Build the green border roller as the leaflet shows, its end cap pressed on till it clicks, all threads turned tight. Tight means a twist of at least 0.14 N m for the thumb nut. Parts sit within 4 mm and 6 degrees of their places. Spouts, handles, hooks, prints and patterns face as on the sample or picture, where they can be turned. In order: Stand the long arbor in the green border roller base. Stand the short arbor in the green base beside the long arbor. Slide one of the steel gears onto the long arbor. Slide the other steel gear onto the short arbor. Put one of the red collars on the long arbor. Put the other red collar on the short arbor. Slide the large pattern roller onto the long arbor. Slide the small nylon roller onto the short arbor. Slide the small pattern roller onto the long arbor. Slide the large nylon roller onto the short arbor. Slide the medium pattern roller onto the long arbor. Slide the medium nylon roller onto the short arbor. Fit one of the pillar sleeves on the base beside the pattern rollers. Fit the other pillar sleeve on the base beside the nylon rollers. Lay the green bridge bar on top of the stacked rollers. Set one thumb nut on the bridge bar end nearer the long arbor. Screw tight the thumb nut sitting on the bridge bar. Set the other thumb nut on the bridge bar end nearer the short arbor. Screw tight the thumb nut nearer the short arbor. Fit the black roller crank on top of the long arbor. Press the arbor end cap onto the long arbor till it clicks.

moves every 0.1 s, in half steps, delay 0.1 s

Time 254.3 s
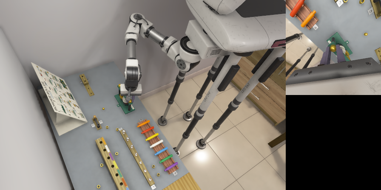C554 R506742408501600500400501500019e508674498

R498500499500602500500
R498500499500598500500
R497500501500576500500
R499500502500550500500
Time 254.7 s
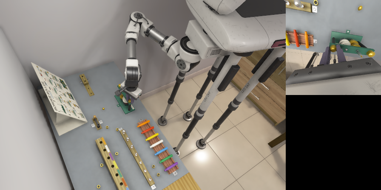C554 R506742408501600500425501566021e508672498

R499500502500538500500
R497500501500532500500
R497500501500520500500
hold
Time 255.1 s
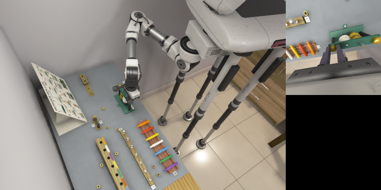C554 R506742408501600499450501586020e509671498

hold
R498500503501514503500
R498500503502532501500
R498500503500538500500
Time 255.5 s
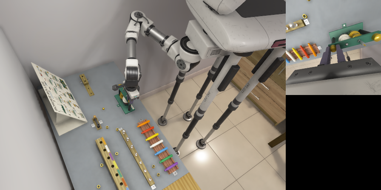C554 R506742408501600499459501591019e509670498

R497500501500538500500
R496500502502526501500
R498500503502512501500
hold
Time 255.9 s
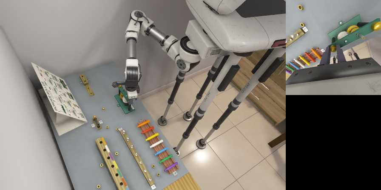C554 R506742408501600499479501598020e509670498

hold
R498500503500502500510
R498500503500502500509
hold
hold
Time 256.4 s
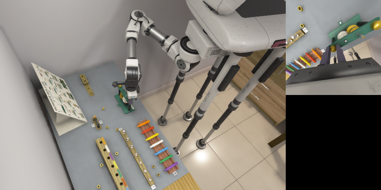C554 R506742408501600499479501598022e509670498

hold
hold
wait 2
R499478497500502500500
R494458494500506500504
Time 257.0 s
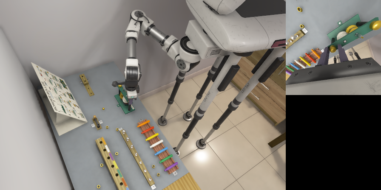C554 R506742408501600499480501598029e509670498

R479456485500518500500
R464466474500528500500e483488474
R456486469501534498500
R453504465500536500500
